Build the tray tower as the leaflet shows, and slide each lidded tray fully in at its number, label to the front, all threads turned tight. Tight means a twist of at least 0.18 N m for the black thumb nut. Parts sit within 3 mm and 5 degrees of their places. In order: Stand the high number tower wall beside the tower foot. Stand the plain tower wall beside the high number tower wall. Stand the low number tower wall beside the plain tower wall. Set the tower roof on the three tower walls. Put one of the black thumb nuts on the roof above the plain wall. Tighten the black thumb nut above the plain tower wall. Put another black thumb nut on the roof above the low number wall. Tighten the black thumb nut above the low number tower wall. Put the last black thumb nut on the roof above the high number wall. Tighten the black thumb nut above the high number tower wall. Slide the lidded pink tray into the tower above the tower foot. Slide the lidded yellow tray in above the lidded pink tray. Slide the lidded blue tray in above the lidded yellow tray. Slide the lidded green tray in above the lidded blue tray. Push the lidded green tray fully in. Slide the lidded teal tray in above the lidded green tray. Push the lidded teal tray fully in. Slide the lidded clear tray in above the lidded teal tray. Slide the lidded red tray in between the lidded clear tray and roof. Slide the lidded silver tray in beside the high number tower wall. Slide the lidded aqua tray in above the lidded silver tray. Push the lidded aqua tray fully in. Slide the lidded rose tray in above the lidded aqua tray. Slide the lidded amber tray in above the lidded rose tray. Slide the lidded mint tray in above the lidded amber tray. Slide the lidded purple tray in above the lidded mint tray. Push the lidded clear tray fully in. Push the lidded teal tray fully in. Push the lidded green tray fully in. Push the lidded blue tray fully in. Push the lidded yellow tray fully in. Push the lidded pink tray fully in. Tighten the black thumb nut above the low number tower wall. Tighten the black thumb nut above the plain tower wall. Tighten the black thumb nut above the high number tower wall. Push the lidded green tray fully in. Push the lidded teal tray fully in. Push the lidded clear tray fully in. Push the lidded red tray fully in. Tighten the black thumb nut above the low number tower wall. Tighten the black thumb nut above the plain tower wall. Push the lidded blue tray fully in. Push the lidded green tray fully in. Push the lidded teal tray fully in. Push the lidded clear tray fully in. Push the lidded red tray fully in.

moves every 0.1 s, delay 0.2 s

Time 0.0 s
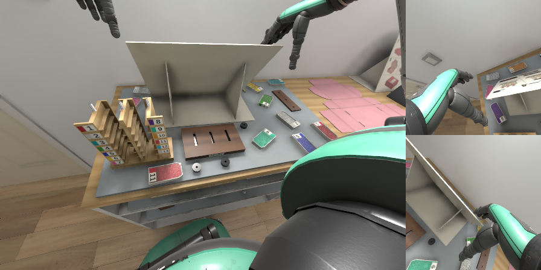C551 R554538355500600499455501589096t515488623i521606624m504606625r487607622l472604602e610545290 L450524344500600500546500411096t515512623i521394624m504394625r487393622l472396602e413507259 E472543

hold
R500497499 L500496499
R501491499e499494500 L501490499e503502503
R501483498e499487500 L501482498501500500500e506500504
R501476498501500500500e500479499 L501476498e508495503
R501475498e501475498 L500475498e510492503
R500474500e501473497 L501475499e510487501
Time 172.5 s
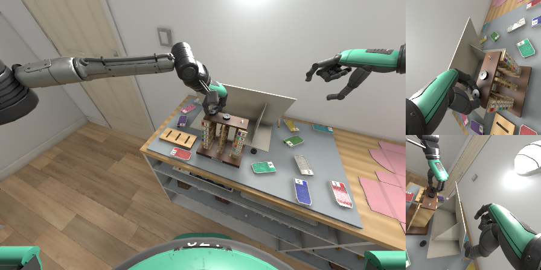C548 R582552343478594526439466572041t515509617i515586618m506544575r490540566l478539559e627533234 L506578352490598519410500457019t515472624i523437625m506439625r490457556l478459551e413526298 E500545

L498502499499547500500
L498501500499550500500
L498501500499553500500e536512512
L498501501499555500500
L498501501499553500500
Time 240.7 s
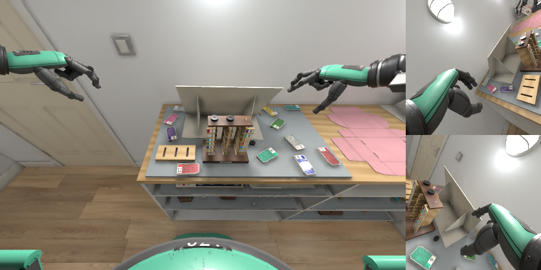C548 R578564345482595524443470577083t515499625i523596627m506598625r490540566l478539559e627533235 L412552343522594527439534428042t515482625i524424626m506424625r490460566l479461560e370533235 E500545

R481549511496508497500t500513500i500489500m500488500
R481549510496508497500t500505500i500489500m500488500
R482549510496508498500t500503500i500488500m500495500
R482550511496508498500t500502500i500495500m500495500
R483549510496508498500i500496500e490511530
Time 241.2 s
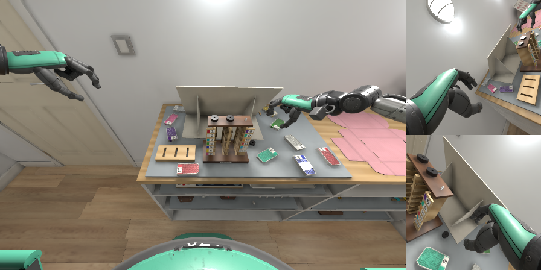C548 R568591350490598518453479586050t515515624i524581626m506579625r490540566l478539559e625536246 L412552343522594527439534428042t515482625i524424626m506424625r490460566l479461560e370533234 E500545

R485545509496507498500t500503500i500498500
R488538508497506498500t500503500i500497500
R492528505498505498500t500501500i500499500
R496517502499503499500t500504500i500497500m500498500
R498508501t500501500i500501500m500499500
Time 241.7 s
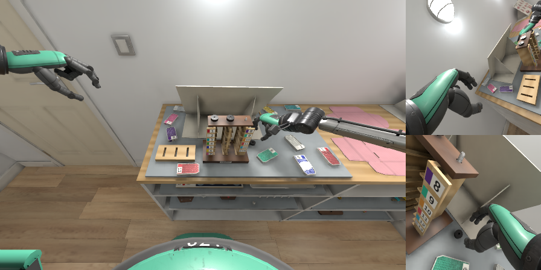C548 R560615354495599512464487592042t515518624i523575626m506576625r490540566l478539559e620543260 L412552342522594526439534428042t515482625i524424626m506424625r490460566l479461560e370533234 E500545

R500502500t499500500i500501500
Rt500499500m500501500
Rt500499500
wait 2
R500504500
R499508499
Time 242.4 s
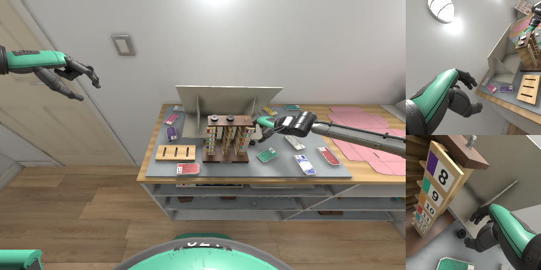C548 R559618355495599512466487593042t515519625i524575626m506575625r490540566l478539559e619545262 L412552343522594527439534428042t515482625i524424626m506424625r490460566l479461560e370533234 E500545

R498514499
R498519499
R499519499
R500516499t500503500i500497500m500498500
R500511500t500505500i500494500m500495500
